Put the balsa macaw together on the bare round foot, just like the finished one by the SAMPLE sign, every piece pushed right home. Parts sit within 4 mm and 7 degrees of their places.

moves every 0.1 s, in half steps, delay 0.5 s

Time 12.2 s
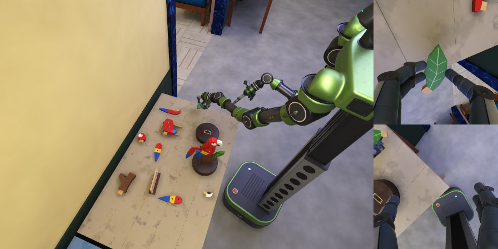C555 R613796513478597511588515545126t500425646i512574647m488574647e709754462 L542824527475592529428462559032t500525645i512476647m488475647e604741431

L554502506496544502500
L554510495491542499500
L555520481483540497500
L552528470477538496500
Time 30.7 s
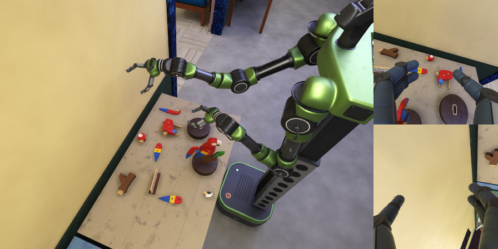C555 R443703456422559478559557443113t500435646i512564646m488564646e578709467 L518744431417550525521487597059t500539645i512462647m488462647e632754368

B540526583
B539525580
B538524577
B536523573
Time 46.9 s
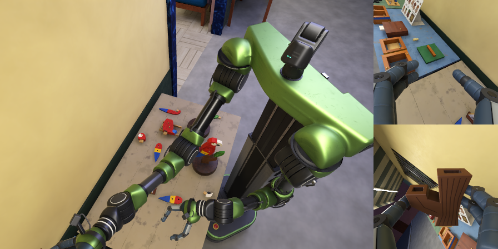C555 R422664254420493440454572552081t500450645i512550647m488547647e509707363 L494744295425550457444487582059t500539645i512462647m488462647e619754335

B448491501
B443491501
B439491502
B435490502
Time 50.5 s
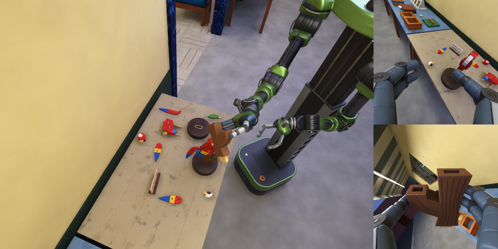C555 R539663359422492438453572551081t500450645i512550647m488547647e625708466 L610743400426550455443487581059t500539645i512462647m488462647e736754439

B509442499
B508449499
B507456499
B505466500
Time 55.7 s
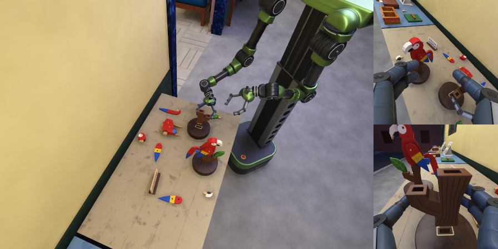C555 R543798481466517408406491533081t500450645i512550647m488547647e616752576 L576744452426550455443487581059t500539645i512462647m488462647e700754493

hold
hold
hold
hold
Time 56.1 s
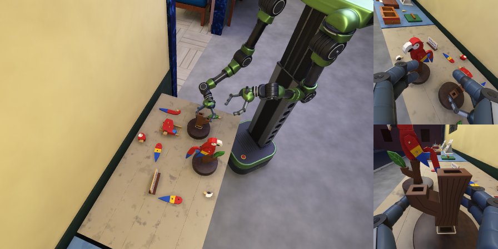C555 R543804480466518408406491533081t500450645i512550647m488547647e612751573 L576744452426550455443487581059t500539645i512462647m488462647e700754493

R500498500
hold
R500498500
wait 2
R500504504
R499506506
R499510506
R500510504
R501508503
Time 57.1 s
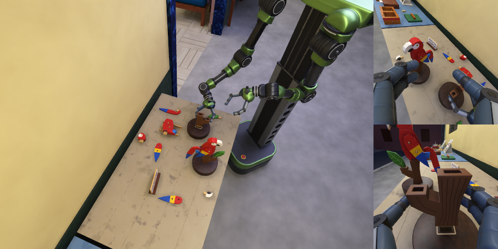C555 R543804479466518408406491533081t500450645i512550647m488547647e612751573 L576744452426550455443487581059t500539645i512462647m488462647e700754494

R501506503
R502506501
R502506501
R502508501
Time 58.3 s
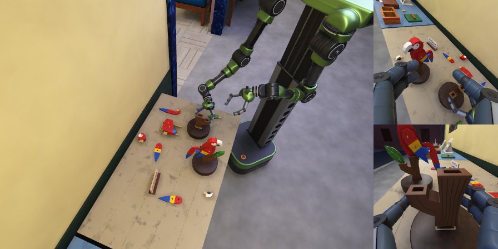C555 R542809480466518408406491533081t500450645i512550647m488547647e609750571 L576744452426550455443487581059t500539645i512462647m488462647e700754494

R502518501
R502516501
R502514501
R502510501
R502506501
hold
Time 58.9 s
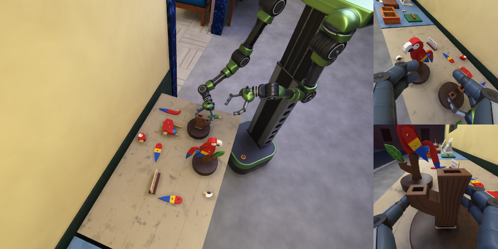C555 R542810480466518408406491533081t500450645i512550647m488547647e607749571 L576744452426550455443487581059t500539645i512462647m488462647e700754494

hold
hold
Rt500506500i500495500m500495500
Rt500499500i500500501m500499500
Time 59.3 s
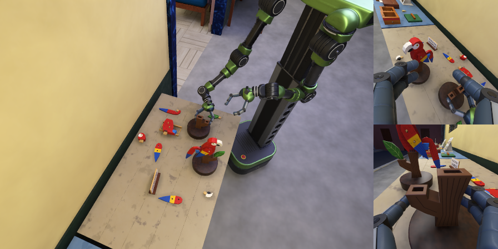C555 R542813480466518408406491533081t500450645i512550647m488547647e605748569 L576744452426550455443487581059t500539645i512462647m488462647e700754494

Rt500499500i500502500m500501500
Rt500498500i500503500m500503500
Rt500497500i500504500m500504500
R502498501t500492500i500507500m500509500
Rt500494500i500504500
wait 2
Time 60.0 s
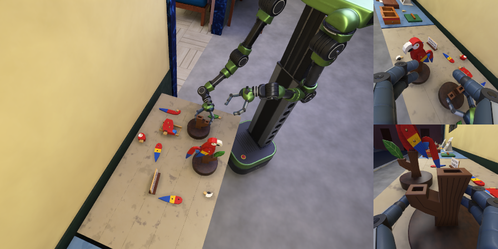C555 R542814480466518408406491533084t500449645i512552647m488548647e604748569 L576744452426550455443487581059t500539645i512462647m488462647e700754493

hold
R502498504
R504496509
R509494524
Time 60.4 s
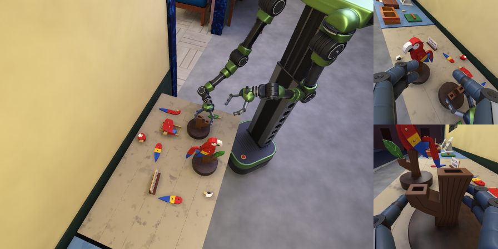C555 R542814480466518408406491533097t500442645i512558647m488556647e604748569 L576744452426550455443487581059t500539645i512462647m488462647e700754494

R516490540
R521488552
R521488552
R516492540
hold
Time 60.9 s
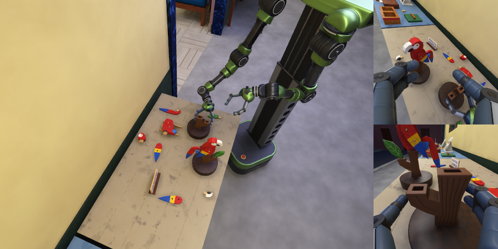C555 R542814481466518408406491533099t500442645i512558647m488557647e605748569 L576744452426550455443487581059t500539645i512462647m488462647e700754494

R505498507
hold
hold
hold
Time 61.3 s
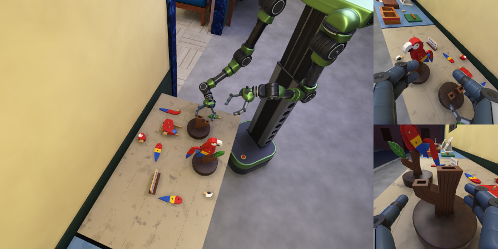C555 R545812488466519408406491533099t500442645i512558647m488558647e612751575 L576744452426550455443487581059t500539645i512462647m488462647e700754494

R503498502502502497500t500509500i500492500m500492500
R507500504504506493500t500512500i500489500m500488500
R510504506508512486500t500512500i500489500m500488500
R515506511511518481500t500510500i500489500m500489500
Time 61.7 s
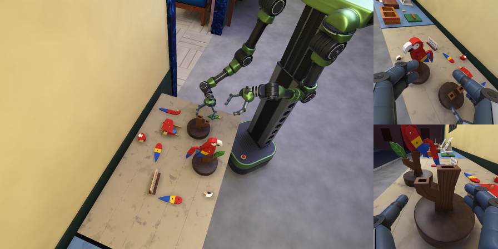C555 R546812491466519408406491533099t500442645i512558647m488558647e614752577 L576744452426550455443487581059t500539645i512462647m488462647e700754493

R518506513512524475500t500505500i500495500m500495500
R519506516514526471500t500504500i500495500m500495500
R520506517515528470500t500503500i500498500m500498500
R520506517515528470500t500507500i500495500m500495500
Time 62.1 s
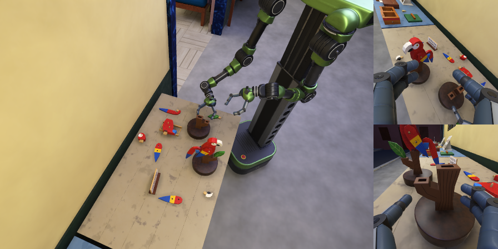C555 R546812491465521409406493534081t500451645i512549647m488549647e615752577 L576744452426550455443487581059t500539645i512462647m488462647e700754494

R521506515517528471500t500502500i500498500m500498500
R519506516517528471500t500499500m500499500
R520506514515528470500m500501500
R519506516515528470500
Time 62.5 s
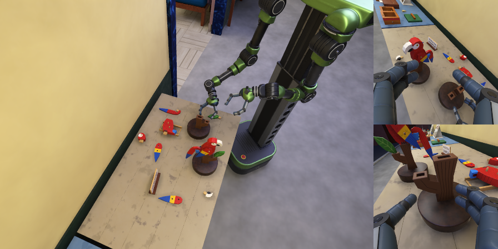C555 R548814493457534416412503547066t500458645i512542647m488541647e624755581 L576744452426550455443487581059t500539645i512462647m488462647e700754494

R521506515515528470500
R519506516514528471500
R519506516515528470500
R517506515515528470500
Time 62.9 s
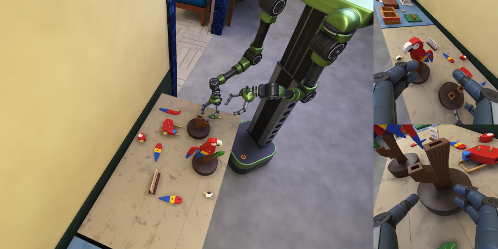C555 R552815496452551428422513561061t500461645i512539647m488539647e633756585 L576744452426550455443487581059t500539645i512462647m488462647e699754493

R519506516517528471500
R519508516517528471500
R517506515517528471500
R517506515515528470500
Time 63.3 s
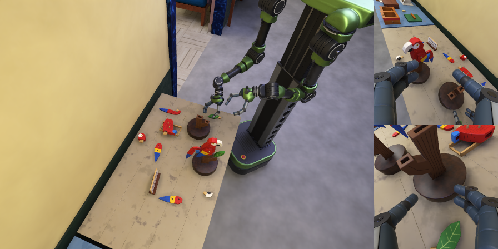C555 R555817499452565442436519575063t500460645i512539647m488539647e639756588 L576744452426550455443487581059t500539645i512462647m488462647e699754493

R518506513515528470500
R517508515515528470500
R517508515515528470500
R517508515515528470500
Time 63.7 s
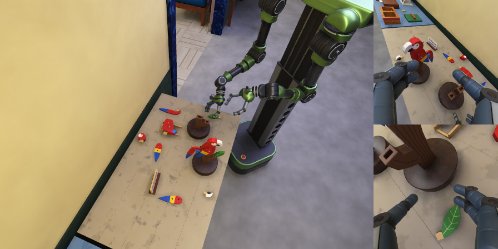C555 R558819501456579457454521586063t500460645i512539647m488539647e641756590 L576744452426550455443487581059t500539645i512462647m488462647e699754493

R517508515517528471500
R517508515517528471500
R517508515518528469500
R517508515515528470500
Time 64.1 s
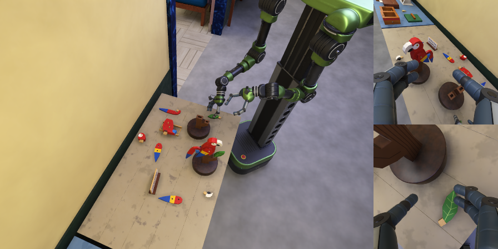C555 R560820504464589470470520593063t500460645i512539647m488539647e641756589 L576744452426550455443487581059t500539645i512462647m488462647e699754493

R515508514515528470500
R514508515513526473500
R512506512513520478500
R508504510509514484500
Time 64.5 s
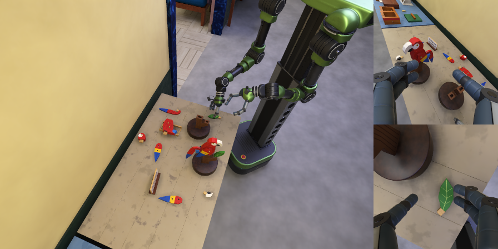C555 R564823507479597486491513599063t500460645i512539647m488539647e639756588 L576744452426550455443487581059t500539645i512462647m488462647e699754493

hold
hold
R502498501
hold
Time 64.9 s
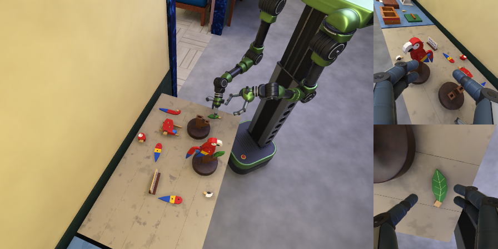C555 R566824509495600496509504600063t500460645i512539647m488539647e635756585 L576744452426550455443487581059t500539645i512462647m488462647e699754493

hold
R502508501t500505500i500495500m500495500
R502518501
R502536501t500505500i500495500m500495500
R502546501m500498500
R502550501t500507499i500495499m500495499
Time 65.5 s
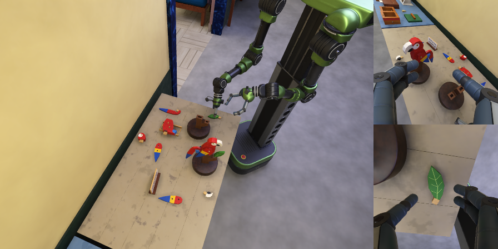C555 R567825510500600500513500599063t500460645i512539647m488539647e634756584 L576744452426550455443487581059t500539645i512462647m488462647e699754493

R502546501t500503500i500498500m500498500
R502536501t500499500i500500499
R502528501i500501500m500501500
R502518501m500501500
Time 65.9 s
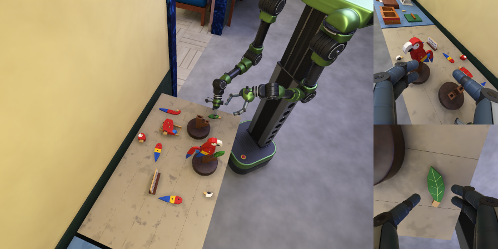C555 R567829510500600500513500599053t500465646i512535647m488535647e633755583 L576744452426550455443487581059t500539645i512462647m488462647e699754493

R502512501
hold
hold
R502500501
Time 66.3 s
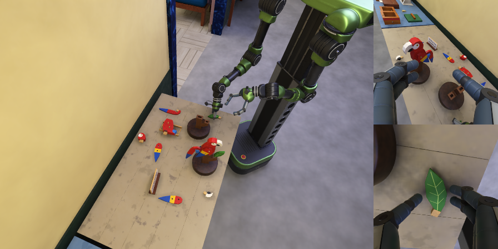C555 R567836510500600500513500599047t500468645i512532646m488532646e632755582 L576744452426550455443487581059t500539645i512462647m488462647e699754493

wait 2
Rt500505500i500495500m500495500
hold
Rt500505500i500495500
Rt500505500i500495500m500495500
Rt500505500i500495500m500495500
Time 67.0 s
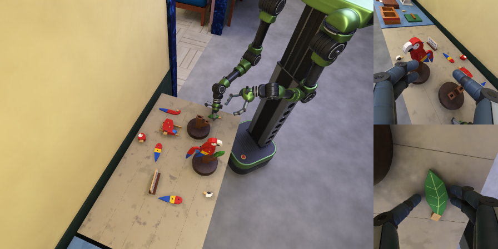C555 R567838510500600500513500599050t500466645i512533646m488533646e631755581 L576744452426550455443487581059t500539645i512462647m488462647e699754493

Rt500505500i500496500m500495500
Rt500505500i500495500m500495500
Rt500501500i500499500m500499500
Rt500505498i500497499m500497499
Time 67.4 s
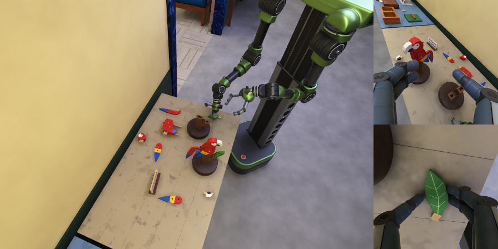C555 R567838510500600500513500599041t500470645i512528646m488529646e631755581 L576744452426550455443487581059t500539645i512462647m488462647e699754493

Rt500509497i500494498m500494498
Rt500511497i500492498m500492498
hold
Ri500492498m500492498
hold
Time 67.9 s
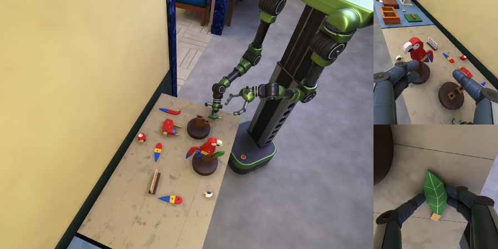C555 R567838510500600500513500599035t500473646i512525647m488525647e631755581 L576744452426550455443487581059t500539645i512462647m488462647e699754493

hold
R502492501
R502484501
R502462501
R500442500
R501422498501498503500
R502414497499494506500
R501420491496488514500
R498430487493480524500
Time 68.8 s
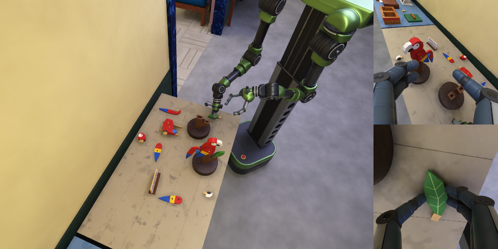C555 R567838510500600500513500599032t500475645i512524646m488525646e632755582 L576744452426550455443487581059t500539645i512462647m488462647e699754493

R497440485492474530500
R497446482491472532500
R497448482491472534500
R497452482491472534500
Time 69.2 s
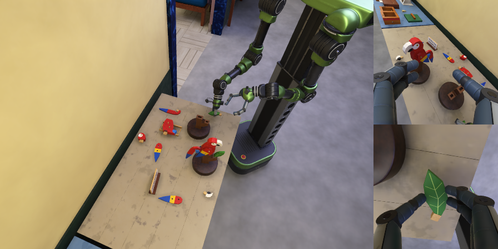C555 R567826510498600500512501599032t500475645i512524646m488525646e634756584 L576744452426550455443487581059t500539645i512462647m488462647e700754493

R495452481491470534500
R495454481490470533500
R495456481490470533500
R497458482490470533500
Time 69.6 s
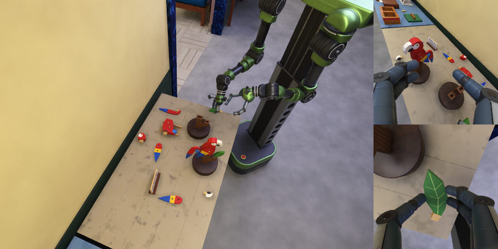C555 R566815507483598494498506600032t500475645i512524646m488525646e638756587 L576744452426550455443487581059t500539645i512462647m488462647e699754493

R497460482490470533500
R497462482490470533500
R496464484490472533500
R496468484490472533500
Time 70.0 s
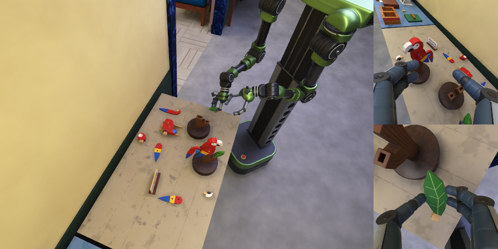C555 R565808504468594486482508598032t500475645i512524646m488525646e641755590 L576744452426550455443487581059t500539645i512462647m488462647e699754493

R494468483489472535500
R494472483489470535500
R494474483491470534500
R494478483491470534500
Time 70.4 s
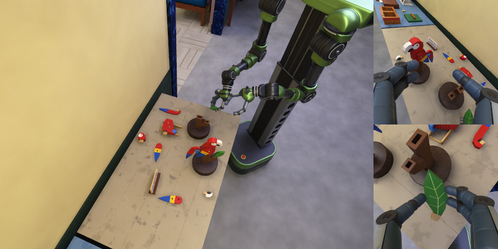C555 R563799500452583472461508592032t500475645i512524646m488525646e644755593 L576744452426550455443487581059t500539645i512462647m488462647e699754493

R494480483491470534500
R494482483489470535500
R494484483489470535500
R492488482490470533500
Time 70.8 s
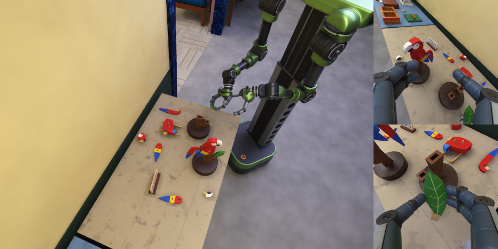C555 R562794496442570458444504583032t500475645i512524646m488525646e646755595 L576744452426550455443487581059t500539645i512462647m488462647e699754493

R492490482490470533500
R492492482490470533500
R492492482489472535500
R492494482490472536500
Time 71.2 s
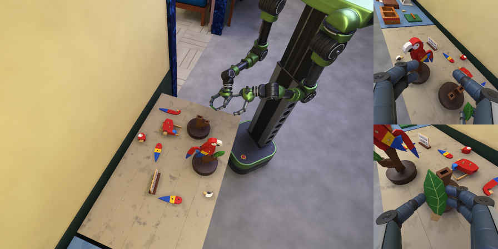C555 R560790492438555444430495572032t500475645i512524646m488525646e646755595 L576744452426550455443487581059t500539645i512462647m488462647e699754493

R492496482491470534500
R492498482491470534500
R492500482490470533500
R492502482490470533500
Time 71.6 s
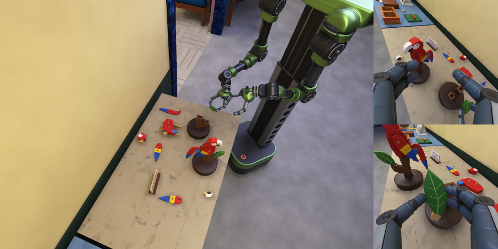C555 R559788489440538430421485559032t500475645i512524646m488525646e645755593 L576744452426550455443487581059t500539645i512462647m488462647e699754493

R492502482490470533500
R491502481492472533500
R492510479493476528500
R492518479494482522500
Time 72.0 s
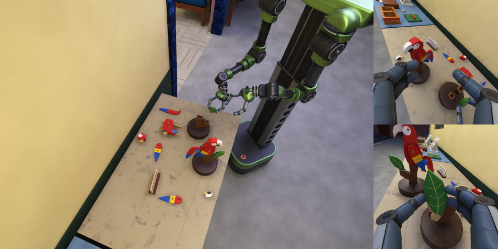C555 R557787485447522418416471546032t500475645i512524646m488525646e641756589 L576744452426550455443487581059t500539645i512462647m488462647e699754493

R493528480496488514500
R495534481
R497532485
R497524489
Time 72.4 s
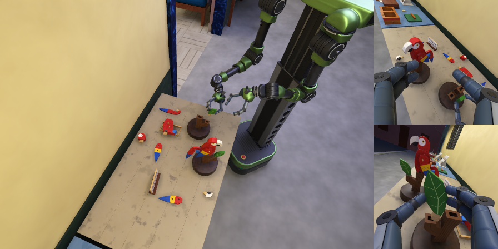C555 R556787481460507409417456534032t500475645i512524646m488525646e634756585 L576744452426550455443487581059t500539645i512462647m488462647e699754493

R499514495
hold
hold
hold
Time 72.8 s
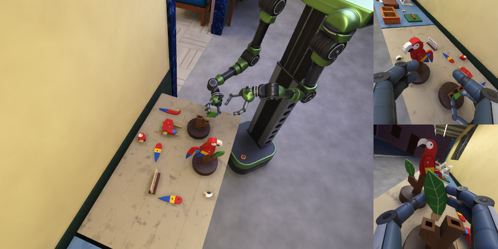C555 R554791478467501406419449528032t500475645i512524646m488525646e627755580 L576744452426550455443487581059t500539645i512462647m488462647e699754493

R502504504499500502500
R502510504
R502512504497500501500
R501508503
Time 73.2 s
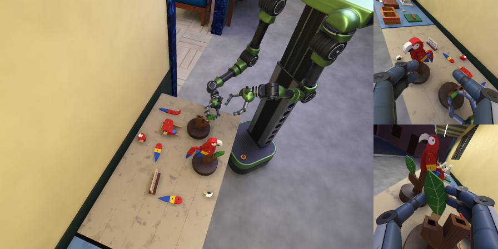C555 R554795476467501406419448528032t500475645i512524646m488525646e625754579 L576744452426550455443487581059t500539645i512462647m488462647e700754493

R501508503
R501506503
R502508501
R502508501
hold
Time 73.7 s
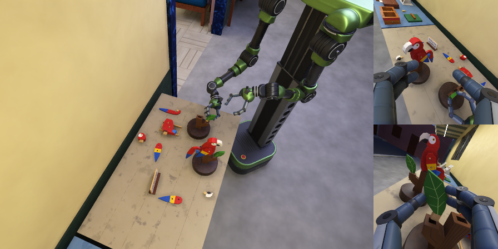C555 R554796476467500406419448528032t500475645i512524646m488525646e625754578 L576744452426550455443487581059t500539645i512462647m488462647e700754493

hold
hold
R502506501
R502512501
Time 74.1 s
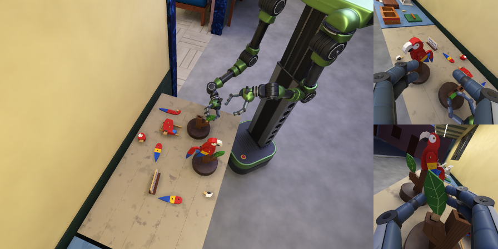C555 R554797476467500406419448528032t500475645i512524646m488525646e624754578 L576744452426550455443487581059t500539645i512462647m488462647e700754493

R502514501
R502514501
R502512501
R502510501
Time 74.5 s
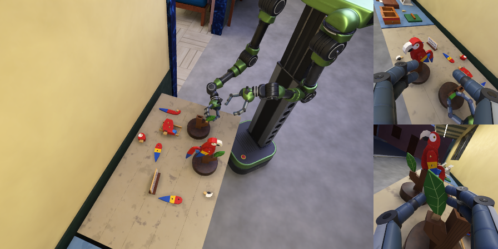C555 R554798476467500406419448528032t500475645i512524646m488525646e624754578 L576744452426550455443487581059t500539645i512462647m488462647e700754493

hold
hold
hold
Rt500507498i500493498m500494498
